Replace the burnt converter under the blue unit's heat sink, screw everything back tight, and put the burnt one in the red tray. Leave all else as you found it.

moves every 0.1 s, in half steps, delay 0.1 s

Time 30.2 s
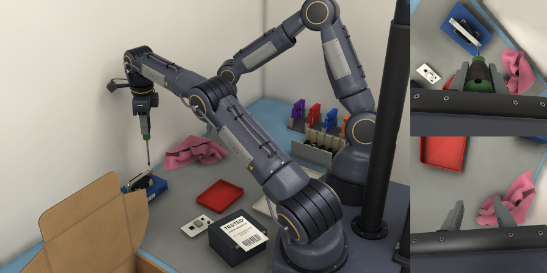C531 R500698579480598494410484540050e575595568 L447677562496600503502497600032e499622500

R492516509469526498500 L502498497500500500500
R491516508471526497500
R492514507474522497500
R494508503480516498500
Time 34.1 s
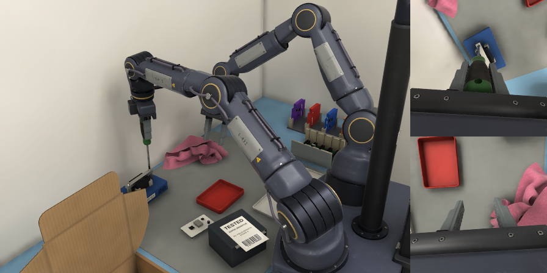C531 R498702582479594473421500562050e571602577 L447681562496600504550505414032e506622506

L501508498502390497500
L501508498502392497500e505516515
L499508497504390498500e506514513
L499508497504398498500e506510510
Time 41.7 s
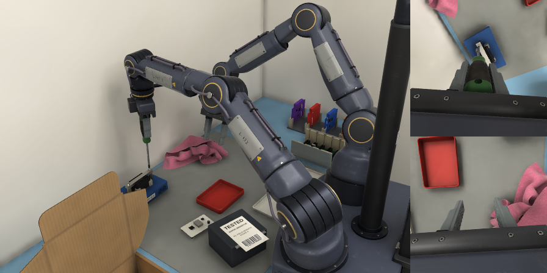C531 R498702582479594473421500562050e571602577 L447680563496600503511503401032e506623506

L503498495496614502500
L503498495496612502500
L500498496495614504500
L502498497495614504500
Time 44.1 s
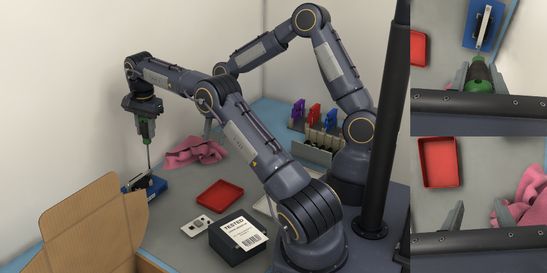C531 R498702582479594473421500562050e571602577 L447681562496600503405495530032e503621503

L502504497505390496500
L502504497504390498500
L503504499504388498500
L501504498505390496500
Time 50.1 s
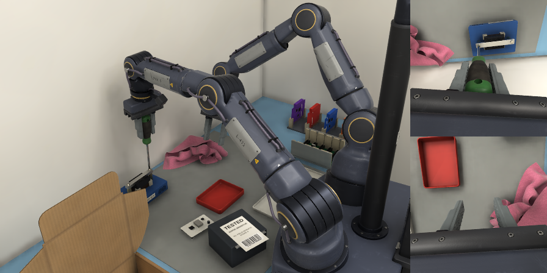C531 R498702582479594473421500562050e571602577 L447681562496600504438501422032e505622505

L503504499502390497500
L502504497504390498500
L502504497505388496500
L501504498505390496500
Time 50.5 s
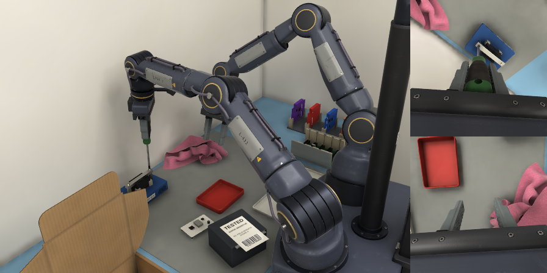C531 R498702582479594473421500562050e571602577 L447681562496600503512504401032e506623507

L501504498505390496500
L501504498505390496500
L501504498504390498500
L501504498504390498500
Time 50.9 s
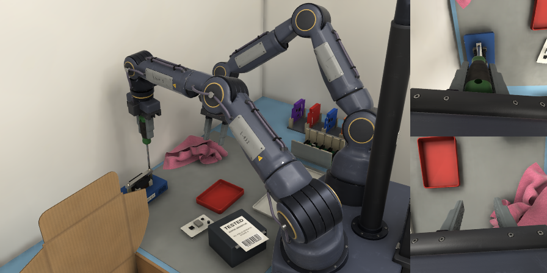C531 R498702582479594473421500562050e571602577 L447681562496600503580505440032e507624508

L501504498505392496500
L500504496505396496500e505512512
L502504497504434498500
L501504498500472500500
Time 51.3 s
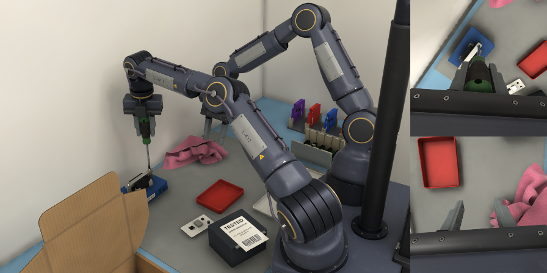C531 R498702582479594473421500562050e571602577 L446681562496600504600503502032e508625509

hold
hold
L502496497500514500500
L502490497499536502500
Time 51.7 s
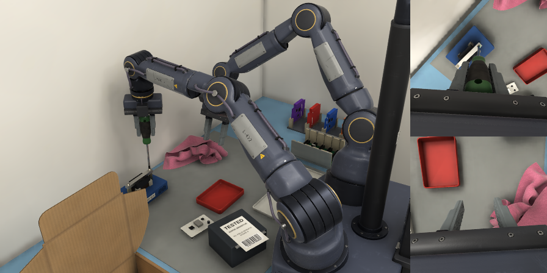C531 R498703582479594473421500562050e571602577 L446681563496600503600504500032e508625509

L502490497498568503500
L502494497498594503500
L504496498496608502500
L502498497495614504500
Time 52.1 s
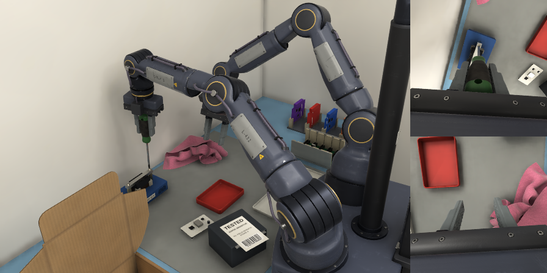C531 R498702582479594473421500562050e572602577 L447679563496600503581505441032e507624508

L502498497495612504500
L502498497496612502500
L502498497496612502500
L502498497495614504500
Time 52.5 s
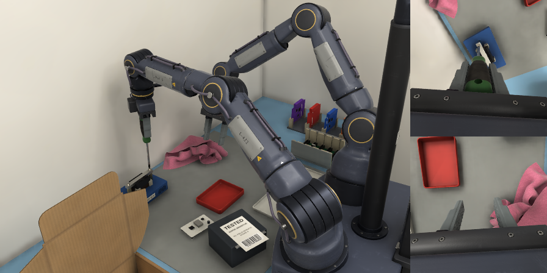C531 R498702582479594473421500562050e571602577 L447680563496600503511504401032e506623506

L502498497495616504500
L502498497496614502500
L500498496496614502500e496504495
L501498494497612505500
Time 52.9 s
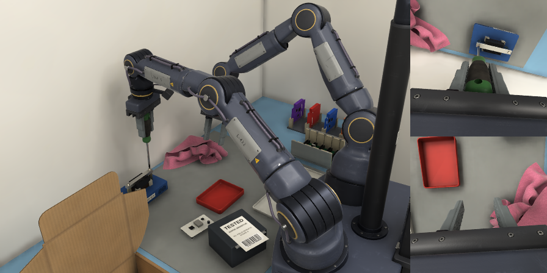C531 R498702582479594473421500562050e571602577 L446679562497600503434500425032e505622505

L504498498495614504500
L502498497495614504500
L500500496496612502500
L502498497496612502500
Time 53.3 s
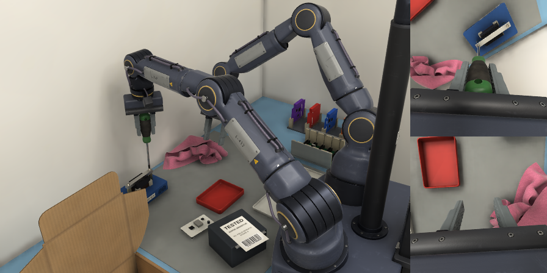C531 R498702582479594473421500562050e571602577 L447680562497600503400497499032e503621504

L501496498495614504500
L502498497497612505500
L502498497498612503500
L502498497495614504500
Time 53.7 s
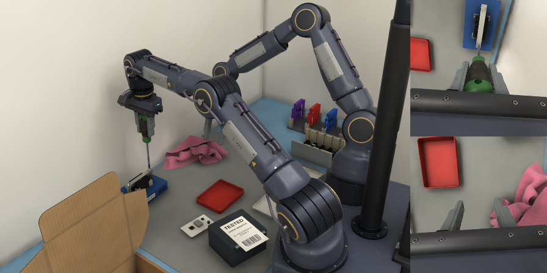C531 R498702582479594473421500562050e571602577 L447679562497600503432495573032e502621502

L499498497495614504500e494510503
L501500498496606502500
L501506498498576503500
L502512497499528502500
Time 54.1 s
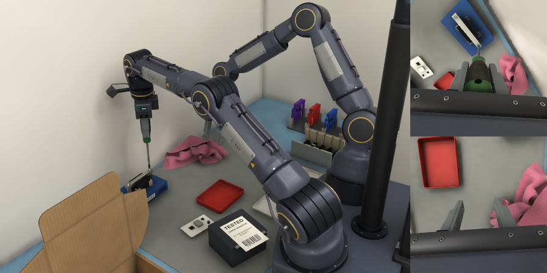C531 R498702582479594473421500562050e571602577 L446680562496600503498497600032e501621502

L502508497501468498500
L502504497504418498500
L502504497504396498500
L502504497504390498500
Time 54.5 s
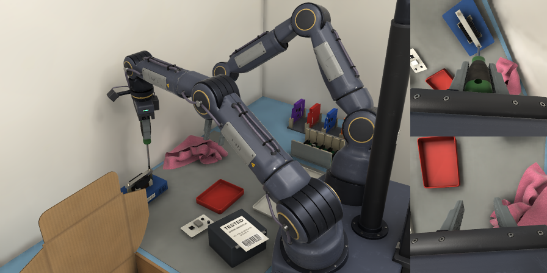C531 R498702582479594473421500562050e571602577 L447681562496600503455495589032e502621502

L502504497505388496500
L502504497505388496500
L501504498505388496500
L503504499502392497500
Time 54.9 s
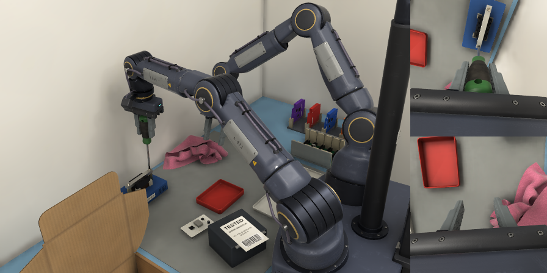C531 R498702582479594473421500562050e571602577 L447681562496600504404495529032e503621503

L503504499502390497500e511514513
L502504497505390496500
L502504497505390496500
L501504498504390498500
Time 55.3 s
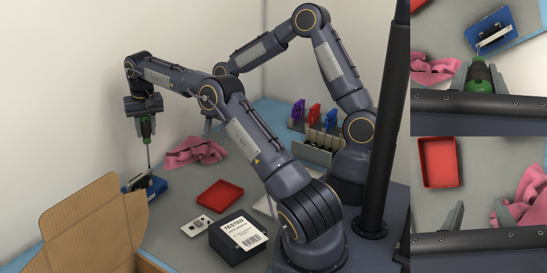C531 R498702582479594473421500562050e571602577 L447681562496600504412499452032e505622505

L503504499504390498500
L501504498505390496500
L501504498505390496500
L501504498505390496500
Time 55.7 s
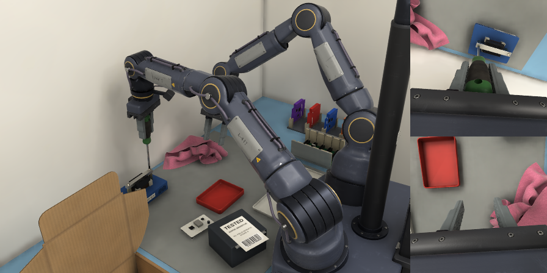C531 R498702582479594473421500562050e571602577 L447681562496600503472502404032e506622506

L501504498504388498500
L501504498504390498500e508512514
L501504498504388498500
L501504498504390498500
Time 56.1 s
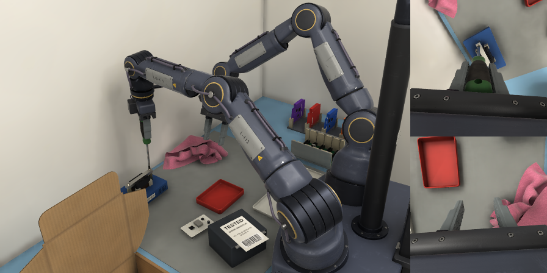C531 R498702582479594473421500562050e571602577 L447681562496600503549505413032e507623508

L501504498505388496500
L500504496505388496500
L500504496504388498500
L502504497504396498500
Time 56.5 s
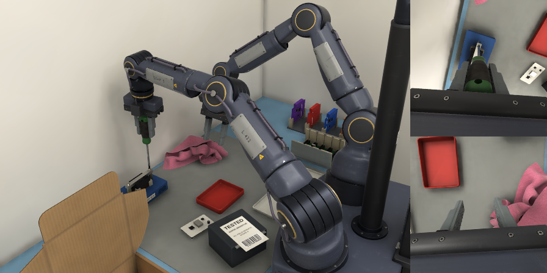C531 R498702582479594473421500562050e571602577 L447681562496600503597504474032e508624509

L501504498501432498500
hold
L500504496500494500500
L500504496
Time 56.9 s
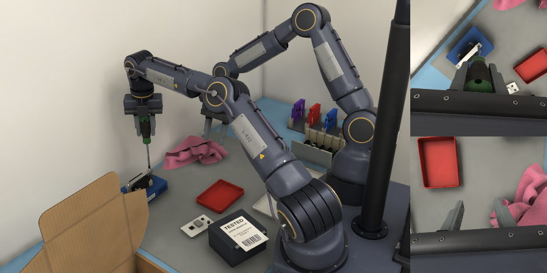C531 R498702582479594473421500562050e571602577 L446681563496600503600504503032e508625509

hold
L501502498500500500500
L502496497500514500500
L502490497499534502500
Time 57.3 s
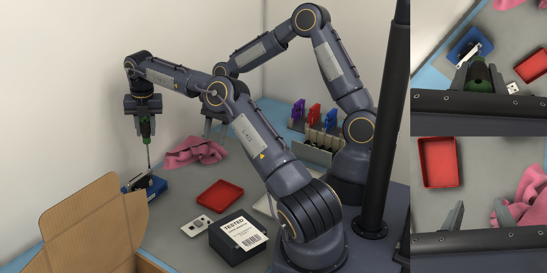C531 R498703582479594473421500562050e571602577 L446680562496600503600504499032e508625509

L502490497498566503500
L502494497496594502500e496508500
L502498497496608502500
L504498498495612504500
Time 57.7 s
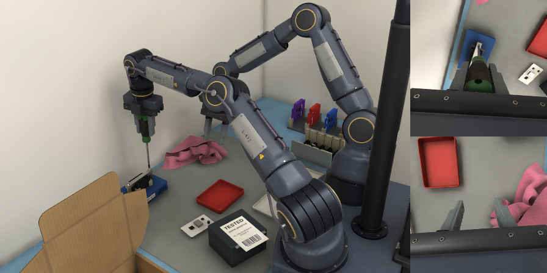C531 R498702582479594473421500562050e571602577 L447680563496600503581505442032e508624509

L502496497495616504500
L502498497495614504500
L500500496496612502500
L502498497496612502500
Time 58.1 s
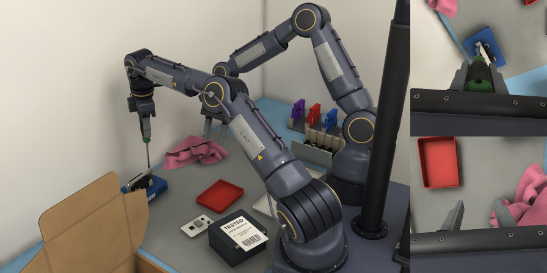C531 R498702582479594473421500562050e571602577 L447680562496600503510503401032e506623507

L502496497498612503500
L504498498497614505500
L502498497495616504500
L502498497495614504500
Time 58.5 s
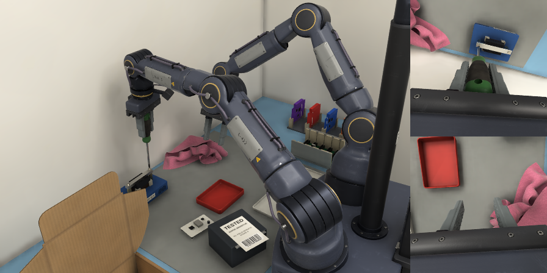C531 R498702582479594473421500562050e571602577 L447679562496600503433500426032e505622505

L500498496495612504500
L502498497495612504500e496504500
L502498497495614504500
L502498497496612502500
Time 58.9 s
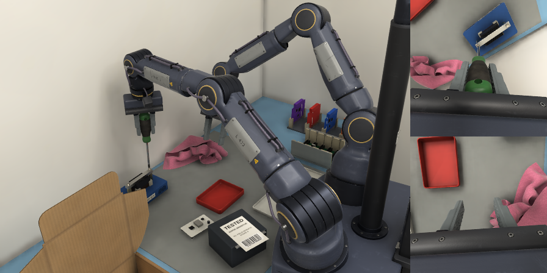C531 R498702582479594473421500562050e571602577 L447679562496600503400496499032e504621504

L500498496496614502500
L500498496497614505500
L502498497497614505500
L501498498495612504500
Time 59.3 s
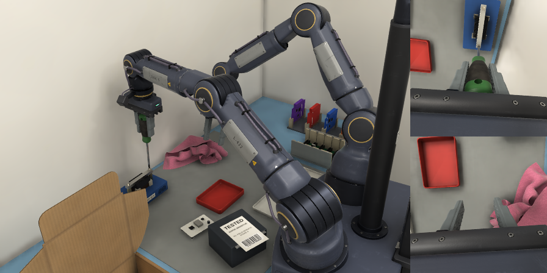C531 R498702582479594473421500562050e571602577 L447679562496600503433495574032e502620502

L501498498495612504500
L501500498496608502500e495510501
L502506497499572502500
L502512497499528502500
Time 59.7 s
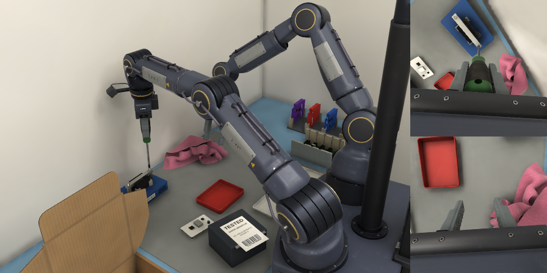C531 R498702582479594473421500562050e571602577 L446680562497600503498497600032e501621502

L502508497500468500500
L502504497502418497500
L502504497505394496500
L502504497504392498500
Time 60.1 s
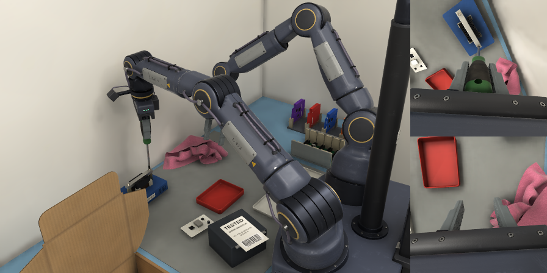C531 R498702582479594473421500562050e571602577 L446681562497600504454495589032e502621502

L502504497504390498500
L502504497503390495500
L502504497505390496500
L502504497504390498500
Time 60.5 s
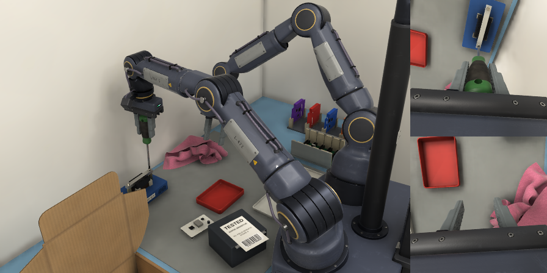C531 R498702582479594473421500562050e571602577 L447680562496600504404495529032e503621503

L503504499502390497500
L501504498503390495500
L502504497505390496500e509510512
L502504497505390496500
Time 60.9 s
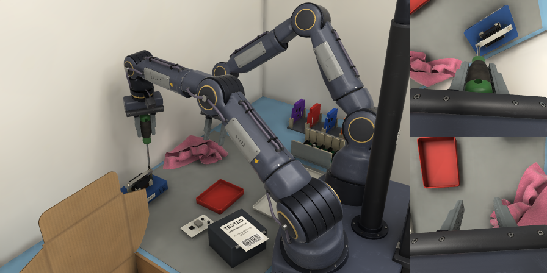C531 R498703582479594473421500562050e571602577 L447680562496600504412499453032e505621505

L503504499504388498500
L501504498504390498500
L501504498505390496500
L501504498505388496500
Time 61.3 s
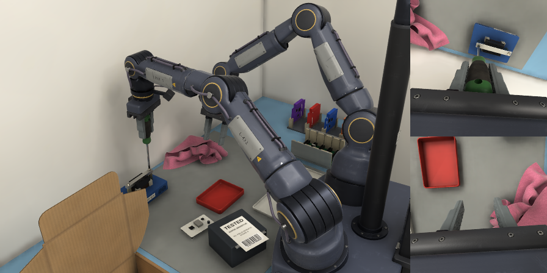C531 R498702582479594473421500562050e571602577 L447680562496600504472502404032e506622506

L501504498505388496500
L501504498505388496500
L501504498505388496500
L501504498504390498500
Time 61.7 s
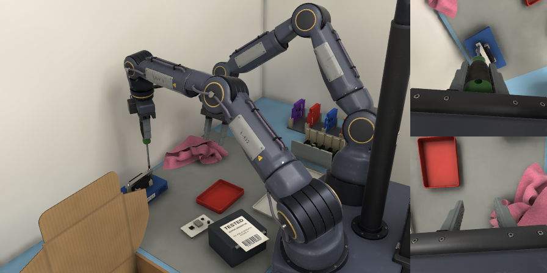C531 R498702582479594473421500562050e571602577 L447680562496600503549505413032e507623507

L501502498504390498500e506512513
L502502497505390496500
L502502497505388496500
L502502497504396498500
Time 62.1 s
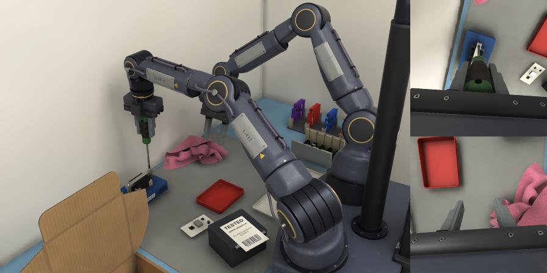C531 R498702582479594473421500562050e571602577 L446680562496600503597505475032e509624509

L501502498501434498500
hold
hold
hold
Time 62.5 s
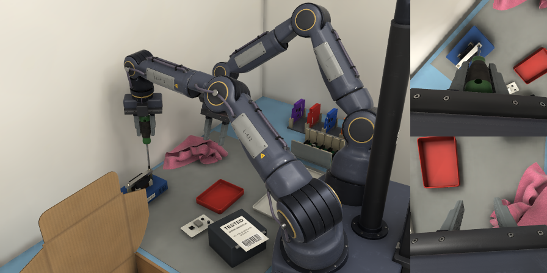C531 R498702582479594473421500562050e571602577 L446680563496600503600504503032e508625510

L502496497
L501488494500500500500
L495482488500510500500
L489482480499520502500
L482484471499530502500
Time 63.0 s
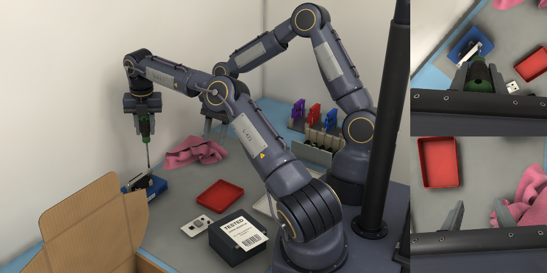C531 R498702582479594473421500562050e571602577 L446678561496600503600504498032e508624508

L476488465499536502500
L471494458500538500500
L469496454500540500500
L466500451499540502500
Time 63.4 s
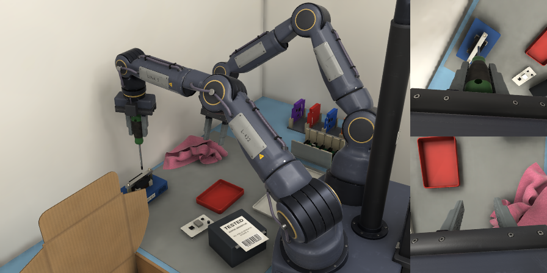C531 R498702582479594473421500562050e571602577 L440677554496600503596504472032e505621504

L465502452499538502500
L473504459499532502500
L476502465499534502500e486504492
L489498480496562502500
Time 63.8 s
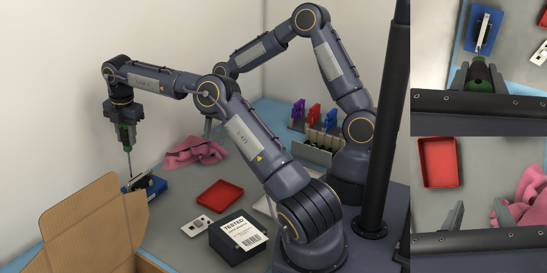C531 R498702582479594473421500562050e571602577 L433677545496600504585505448032e502619501

L498500492495592504500
R501498498 L504498498495610504500
L504498498496612502500
L502498497496612502500
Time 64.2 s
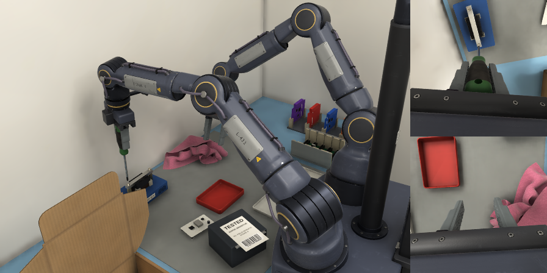C531 R498702582479594473421500562050e571602577 L432678544496600503534504406032e500618499

L502498497495614504500
L504498498497614505500
L504498498496612502500
L502498497496612502500e490508497
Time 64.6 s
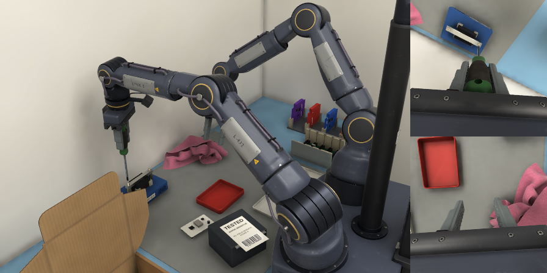C531 R498702582479594473421500562050e571602577 L432678544496600504453501412032e499617496

L501498498495614504500
L503498499495614504500
L502496497495612504500
L500498496495614504500
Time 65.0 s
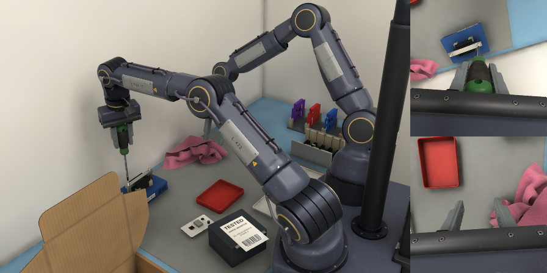C531 R498702582479594473421500562050e572602577 L432677544496600503403497475032e498617495

L502498497496612502500
L501498498496612502500
L501498498497614505500
L501498498497614505500
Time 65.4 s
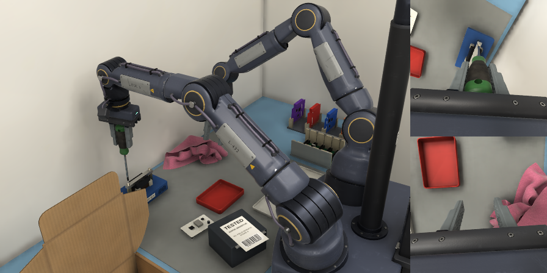C531 R498702582479594473421500562050e571602577 L432677543497600503416496554032e495617492

L502498497495614504500
L501498498495612504500
L501498498496604502500e494506499
L502498497499566502500
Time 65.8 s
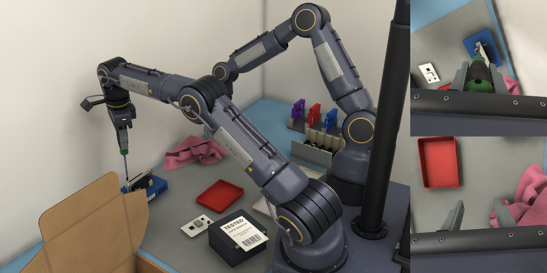C531 R498702582479594473421500562050e571602577 L432677544496600503484497599032e494617491

hold
hold
hold
L501508498
